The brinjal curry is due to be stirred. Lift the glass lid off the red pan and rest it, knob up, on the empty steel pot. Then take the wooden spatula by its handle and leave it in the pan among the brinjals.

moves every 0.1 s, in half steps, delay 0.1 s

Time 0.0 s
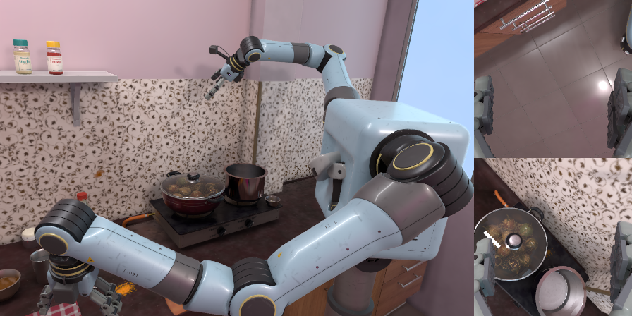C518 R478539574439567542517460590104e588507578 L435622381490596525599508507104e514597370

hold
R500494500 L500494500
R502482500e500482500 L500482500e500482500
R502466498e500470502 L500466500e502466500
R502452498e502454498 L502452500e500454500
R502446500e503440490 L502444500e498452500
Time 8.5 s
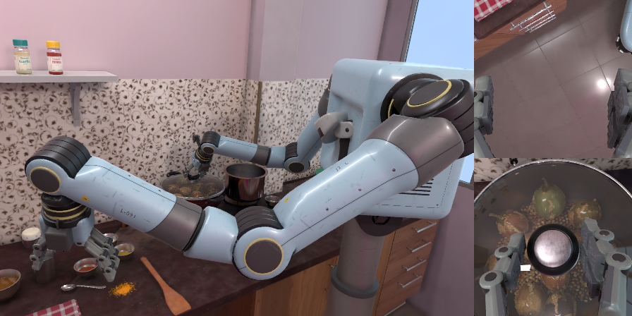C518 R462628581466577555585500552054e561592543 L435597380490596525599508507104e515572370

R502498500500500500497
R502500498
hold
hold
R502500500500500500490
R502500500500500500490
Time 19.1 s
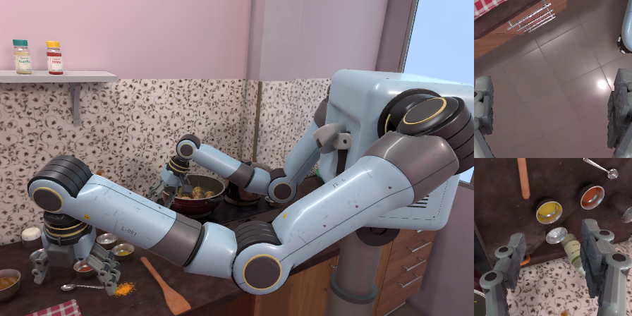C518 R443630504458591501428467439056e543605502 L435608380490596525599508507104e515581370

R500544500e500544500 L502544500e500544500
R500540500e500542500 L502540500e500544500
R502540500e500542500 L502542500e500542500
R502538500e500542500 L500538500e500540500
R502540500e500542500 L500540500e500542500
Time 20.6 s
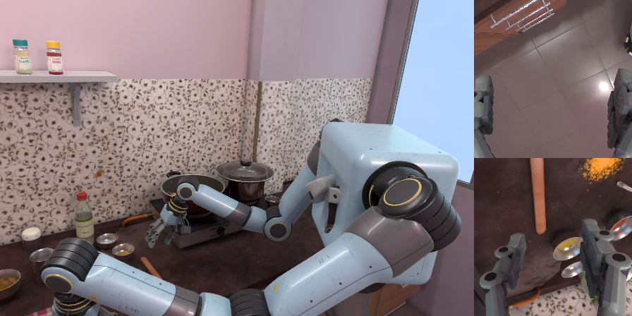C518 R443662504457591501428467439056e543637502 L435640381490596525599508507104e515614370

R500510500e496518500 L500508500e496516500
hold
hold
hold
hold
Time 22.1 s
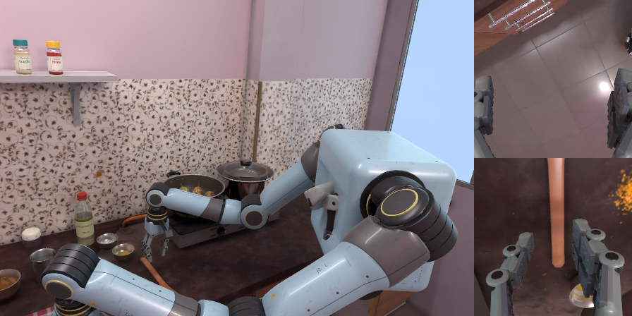C518 R439677504498600499421498439040e520625503 L435642381490596525599509507104e514618370

R494550499500500496500
R498532500
R500516500
R500506500
hold
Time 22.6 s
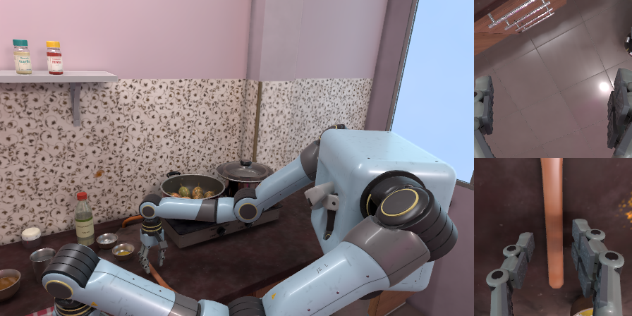C518 R438685504500600499421500439040e518622503 L435642381490596525599508507104e514618370

hold
R502500500500500500496
R502504500
R500508500
R498510500
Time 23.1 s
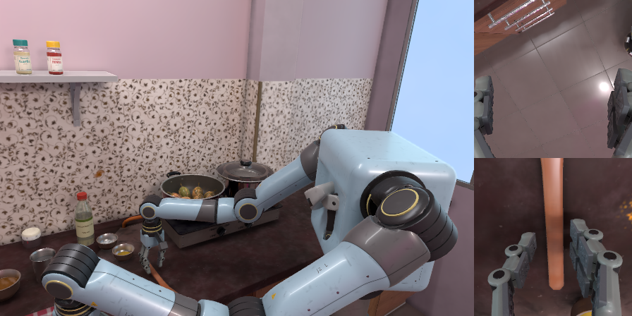C518 R438686504500600499421500439036e518622503 L435642381490596525599508507104e514618370

R500510500
R502510498
R500510498
R500510500
R500510500
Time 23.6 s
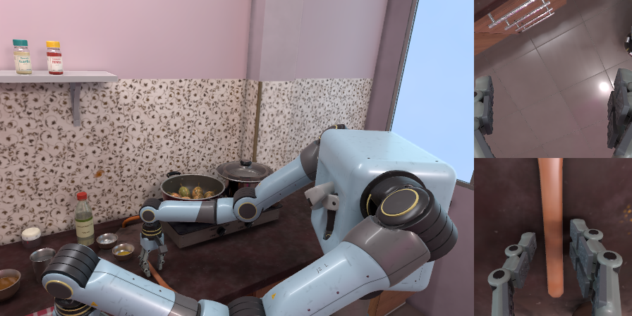C518 R438690504500600500421500439036e517621502 L435642381490596525599508507104e514618370

R500510500
R502498500
R502498500
hold
hold
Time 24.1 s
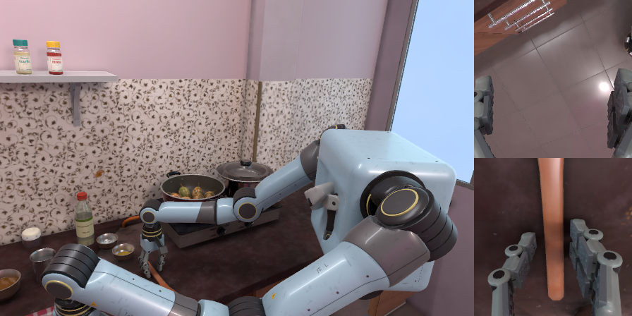C518 R438690504500600500421500439036e517621502 L435642381490596525599508507104e514618370

hold
hold
R500500500500500500464
hold
hold
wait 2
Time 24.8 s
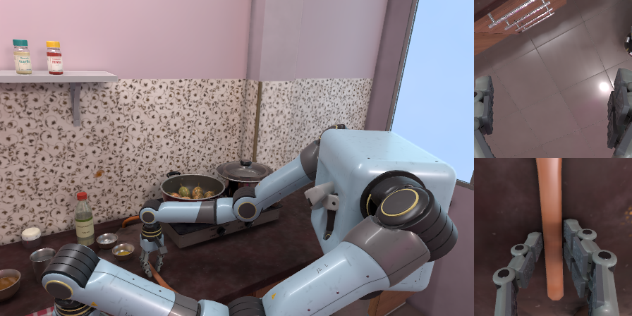C518 R438690504500600500421500439023e517621502 L435642381490596525599508507104e514618370

hold
R502488500
R502474502
R499450506
R497428510502496500500
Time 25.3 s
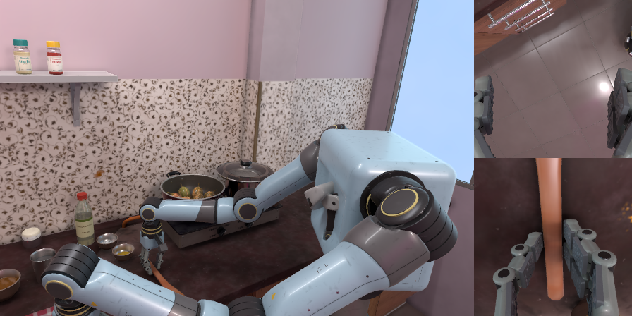C518 R438685504500600500421500439022e518622503 L435642381490596525599508507104e514618370

R491414523504490498500
R486408537504484498500
R480406552506478499500
R477408560506474499500
R477410564508474499500
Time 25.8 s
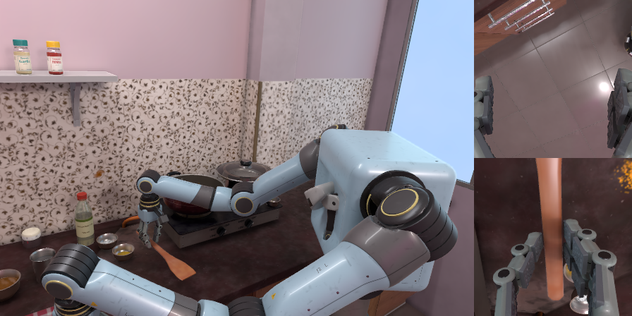C518 R434663513500600504430502429022e515618506 L435642381490596525599508507104e514618370

R475410562508474501500
R475410562508472501500
R477410564508472501500
R477412566508474501500
R477412564508472501500
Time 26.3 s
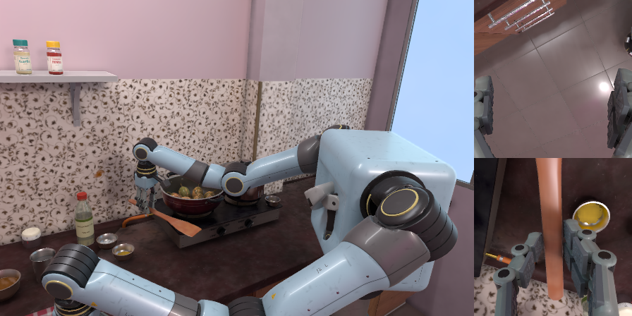C518 R428640530497599510450508414022e507604514 L435642381490596525599508507104e514618370

R482418570508470503500
R489430581506470505500
R499448595499470508500
R507464601497468510500
R516484604494468513500
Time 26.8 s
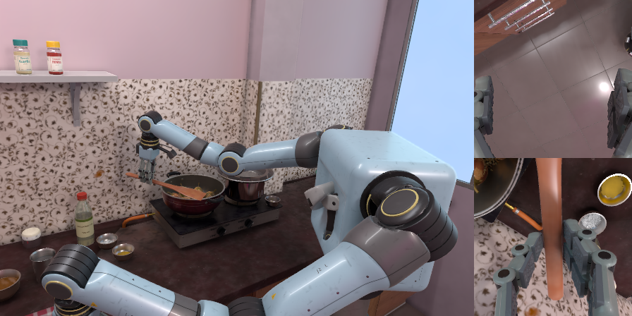C518 R425622552490599512475509404022e504591525 L435642381490596525599508507104e514618370

R523498603492470513500
R524510593491474511500
R520518577493480509500
R514534552495486508500
R509546529497492506500
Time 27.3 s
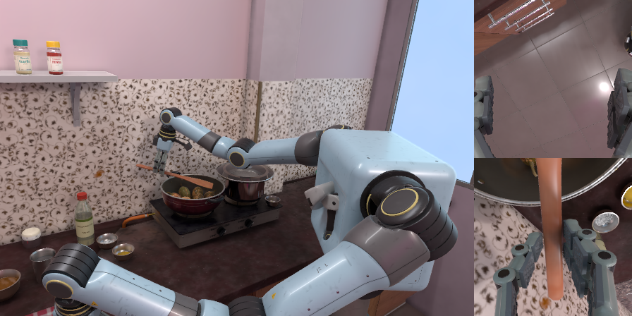C518 R430625577477597501499500400022e513592545 L435642381490596525599508507104e514618370

R505544513
R502530504
R500514498
hold
R502498498
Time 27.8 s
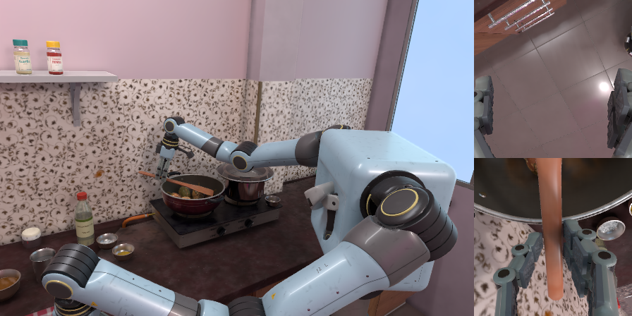C518 R430632578476597500501500400022e515595546 L435642381490596525599508507104e514618370

R502498500
hold
hold
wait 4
R500502498
R498508498
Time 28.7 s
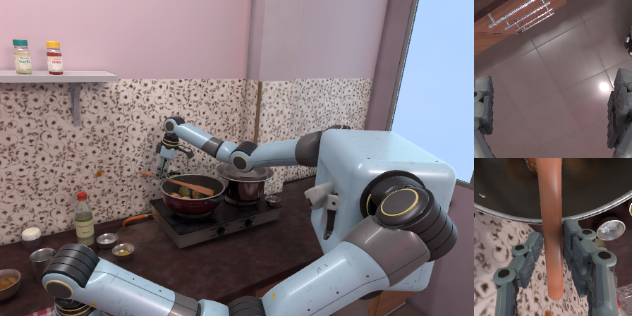C518 R430632578476597500501500400022e515595545 L435642381490596525599508507104e514618370

R498510500
R498508500
R500508500
R500506500
R500504500
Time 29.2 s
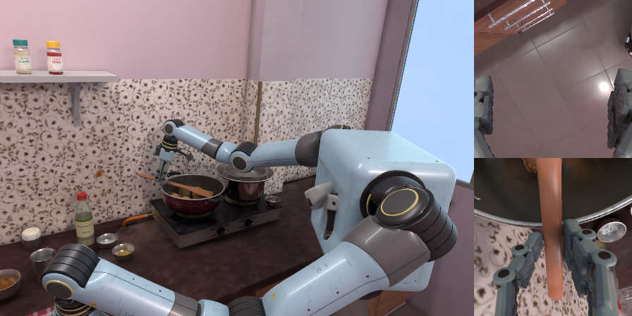C518 R430635578476597500501500400022e515595545 L435642381490596525599508507104e514618370

hold
R502500500
R502500500
hold
R500500500
R500502500
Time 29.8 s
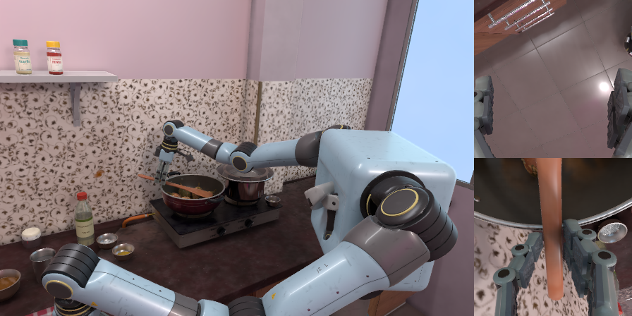C518 R430636578476597500501500400022e515595545 L435642381490596525599508507104e514618370

hold
hold
hold
hold
hold
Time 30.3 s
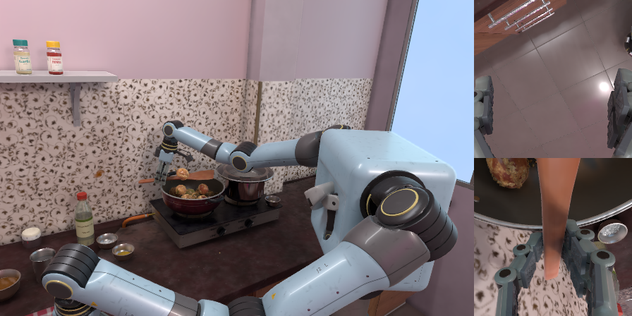C518 R429636578476597500501500400019e514595545 L435642381490596525599508507104e514618370

hold
hold
hold
hold
hold
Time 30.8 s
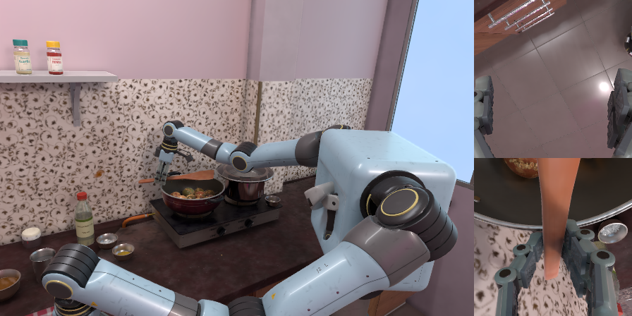C518 R429636578476597500501500400019e515595545 L435642381490596525599508507104e514618370

hold
hold
hold
hold
hold
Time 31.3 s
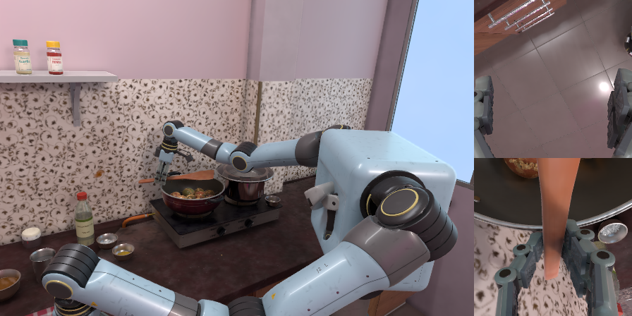C518 R429636578476597500501500400019e515595545 L435642381490596525599508507104e514618370

hold
hold
hold
hold
hold
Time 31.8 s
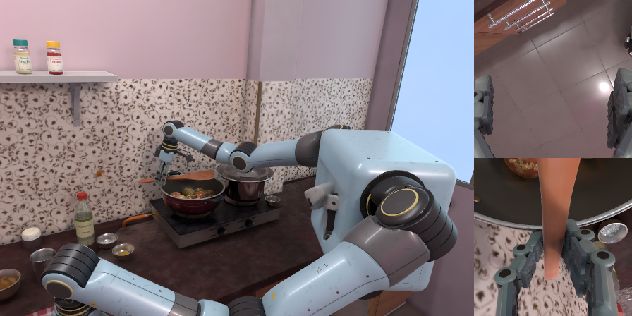C518 R429636578476597500501500400019e515595545 L435642381490596525599508507104e514618370

hold
hold
hold
hold
hold
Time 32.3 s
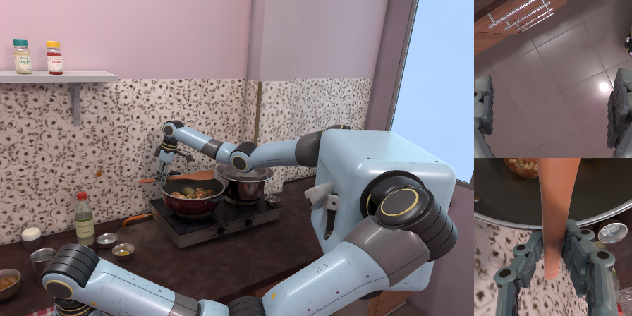C518 R429636578476597500501500400019e515595545 L435642381490596525599508507104e514618370

hold
hold
hold
R498496500498498502500
R496496500497498506500
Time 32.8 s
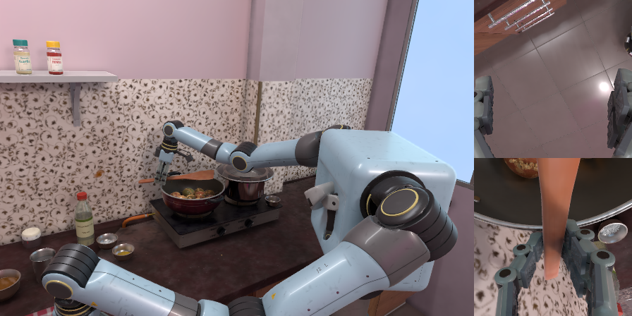C518 R429636578476597499501500400019e514594545 L435642381490596525599508507104e514618370

R492494499493496511500
R488494497490496517500
R486494496485494523500
R488498499485492525500
R490498499485492526500
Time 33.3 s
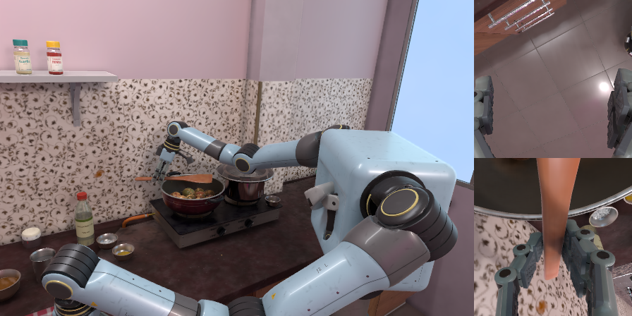C518 R426635578463592490506492401019e518597548 L435642381490596525599508507104e514618370

R492500497483492526500
R494502497483492526500
R496504498485492526500
R496504498485492525500
R498502500488494521500
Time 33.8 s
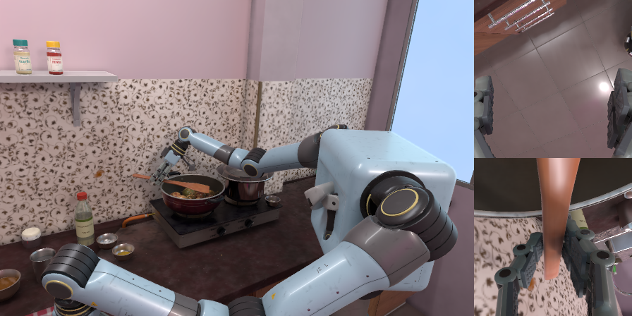C518 R424636577442577473517480404019e527604555 L435642381490596525599508507104e514618370

R498500500490496513500
R500500500495498508500
hold
R502500498500500502500
hold
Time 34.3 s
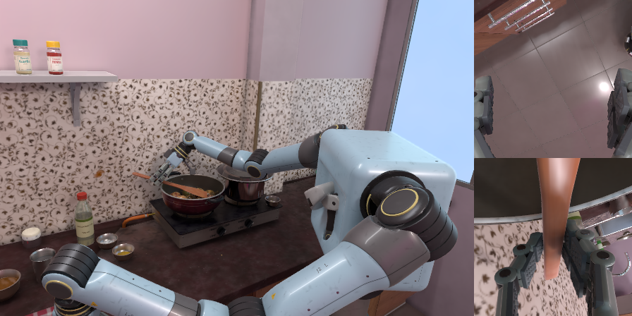C518 R424636577437571469521477405019e529605556 L435642381490596525599508507104e514618370

hold
hold
hold
hold
R500498500
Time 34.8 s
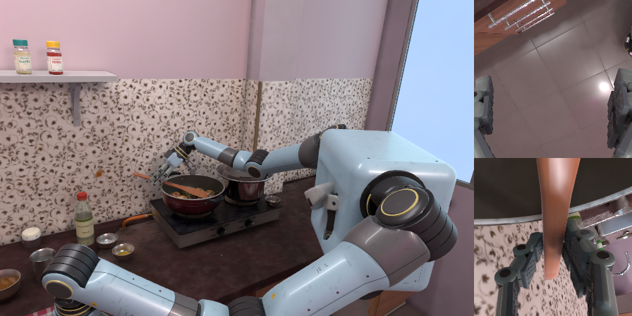C518 R424636577437571469521477405019e530605556 L435642381490596525599508507104e514618370

hold
hold
hold
hold
hold
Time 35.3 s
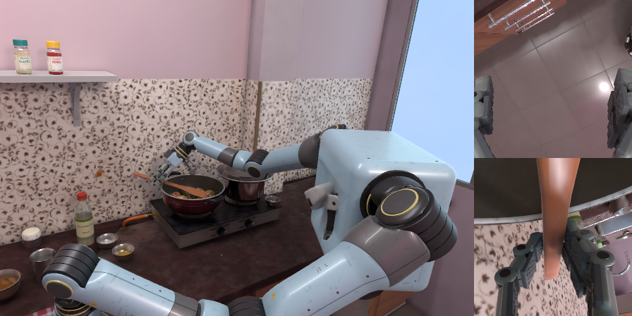C518 R424636577437571469521477405019e529605556 L435642381490596525599508507104e514618370

hold
hold
hold
hold
hold
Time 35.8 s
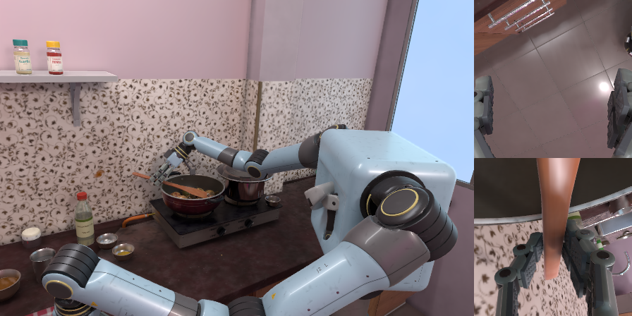C518 R424636577437571469521477405019e529605556 L435642381490596525599508507104e514618370

R502502500
R502504500
R502506500
R500506498
R500506498
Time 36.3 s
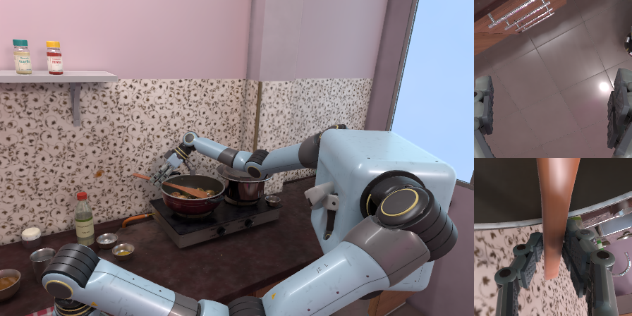C518 R424637577437571469521477405019e529605556 L435642381490596525599508507104e514618370

R502506500
R502506500
R502498500
R500498500
hold
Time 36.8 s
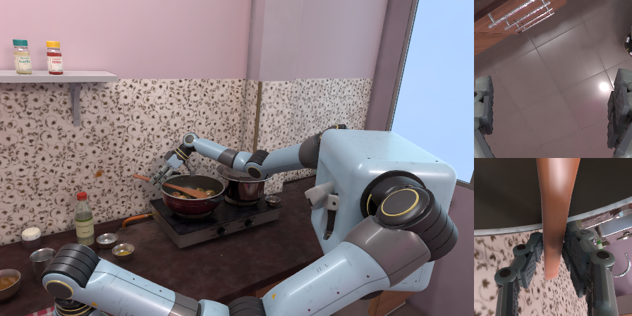C518 R424638577437571469521477405019e530605556 L435642381490596525599508507104e514618370

hold
hold
hold
hold
hold
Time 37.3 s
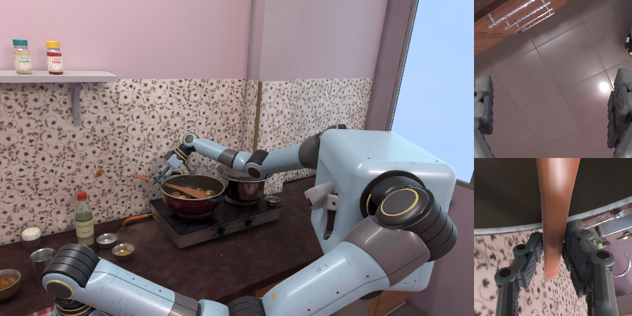C518 R424638577437571469521477405019e529605556 L435642381490596525599508507104e514618370

hold
hold
hold
hold
hold
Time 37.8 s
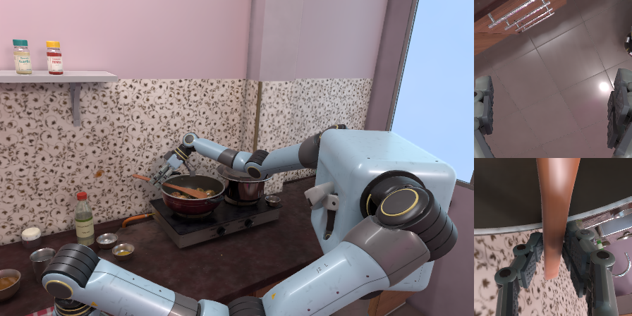C518 R424638577437571469521477405019e529605556 L435642381490596525599508507104e514618370

hold
hold
hold
hold
hold
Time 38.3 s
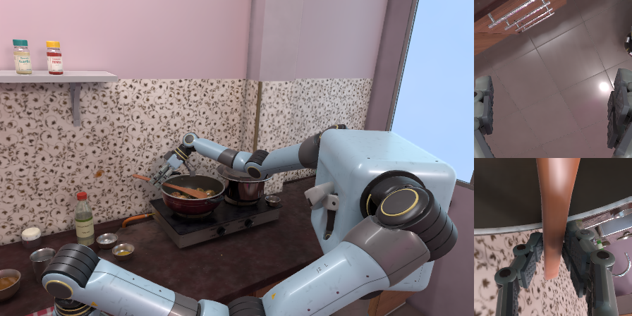C518 R424638577437571469521477405019e529605556 L435642381490596525599508507104e514618370

hold
hold
hold
hold
hold
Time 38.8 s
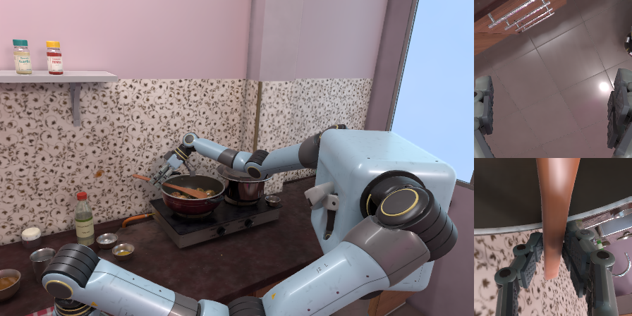C518 R424638577437571469521477405019e529605556 L435642381490596525599508507104e514618370

hold
hold
hold
hold
hold
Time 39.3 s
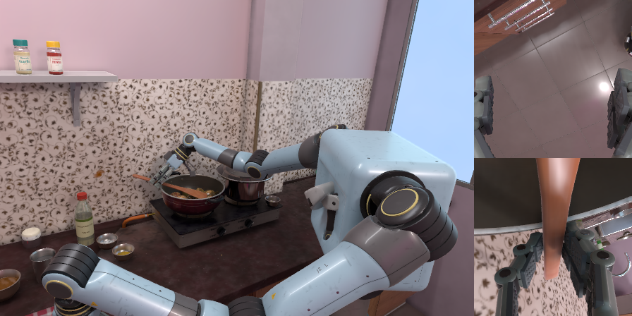C518 R424638577437571469521477405019e529605556 L435642381490596525599508507104e514618370

hold
hold
hold
hold
hold
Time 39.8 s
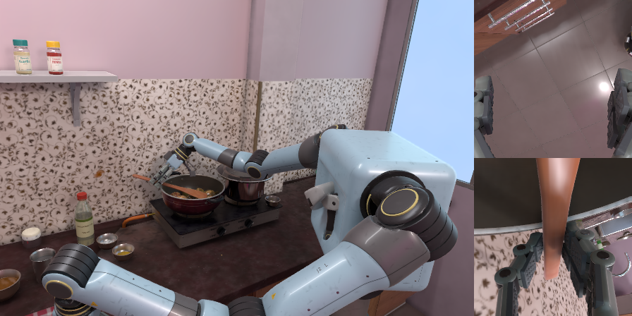C518 R424638577437571469521477405019e529605556 L435642381490596525599508507104e514618370

hold
hold
hold
hold
hold
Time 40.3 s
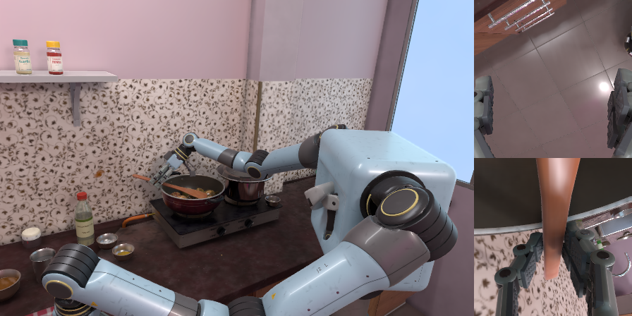C518 R424638577437571469521477405019e529605556 L435642381490596525599508507104e514618370

hold
hold
hold
hold
hold
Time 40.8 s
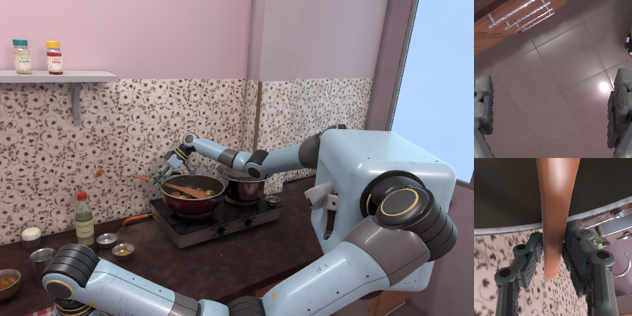C518 R424638577437571469521477405019e529605556 L435642381490596525599508507104e514618370

hold
hold
hold
hold
hold
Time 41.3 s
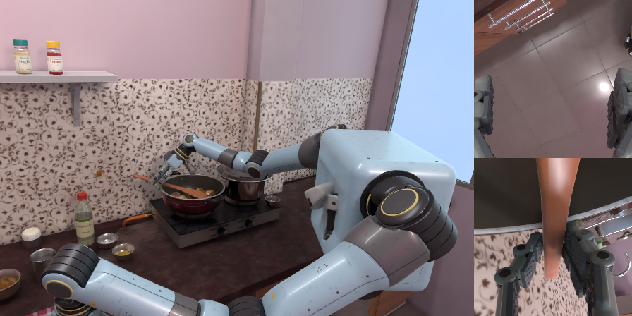C518 R424638577437571469521477405019e529605556 L435642381490596525599508507104e514618370

hold
hold
hold
hold
hold
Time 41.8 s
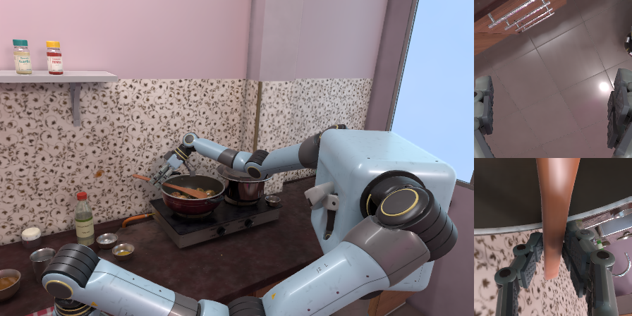C518 R424638577437571469521477405019e529605556 L435642381490596525599508507104e514618370

hold
hold
hold
hold
hold
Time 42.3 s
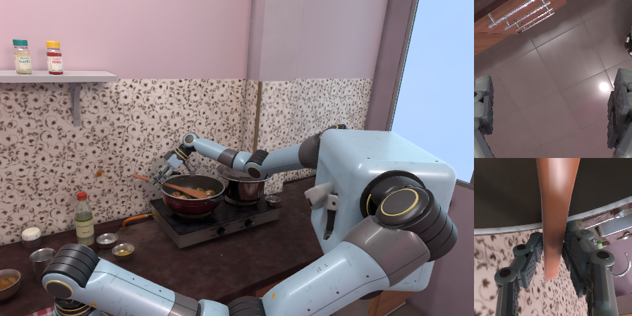C518 R424638577437571469521477405019e529605556 L435642381490596525599508507104e514618370

R502498500500500500511
hold
hold
hold
R500500500500500500512
